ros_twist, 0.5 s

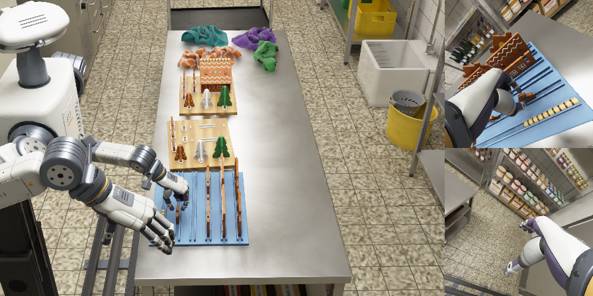R 365 -507 1430, 0 0 -100, 100 0 0, 96, tips 15 -12 123, 21 106 124, 4 106 125, -13 107 122, -28 104 102. L 385 143 923, 0 0 -100, -100 -1 0, 11, tips 15 -28 124, 15 -65 126, 7 -43 74, -10 -40 66, -21 -40 59. Base. Camera 511 -1254 2189, 1 81 -59, 100 -1 1

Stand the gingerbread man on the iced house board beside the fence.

right_twist: {linear: {x: 0.000, y: 0.000, z: 0.000}, angular: {x: 0.00, y: 0.00, z: 0.00}}
right_gripper: {position: 0.096}
right_thumb: {thumb_x: 0.000, thumb_y: 0.000, thumb_z: 0.000}
right_index: {index_x: 0.000, index_y: 0.000, index_z: 0.000}
right_middle: {middle_x: 0.000, middle_y: 0.000, middle_z: 0.000}
right_ring: {ring_x: 0.000, ring_y: 0.000, ring_z: 0.000}
right_little: {little_x: 0.000, little_y: 0.000, little_z: 0.000}
left_twist: {linear: {x: 0.001, y: 0.000, z: -0.020}, angular: {x: 0.00, y: 0.00, z: 0.00}}
left_gripper: {position: 0.010}
left_thumb: {thumb_x: 0.000, thumb_y: 0.000, thumb_z: 0.000}
left_index: {index_x: 0.000, index_y: 0.000, index_z: 0.000}
left_middle: {middle_x: 0.000, middle_y: 0.000, middle_z: 0.000}
left_ring: {ring_x: 0.000, ring_y: 0.000, ring_z: 0.000}
left_little: {little_x: 0.000, little_y: 0.000, little_z: 0.000}
cmd_vel: {linear: {x: 0.000, y: 0.000}, angular: {z: 0.000}}
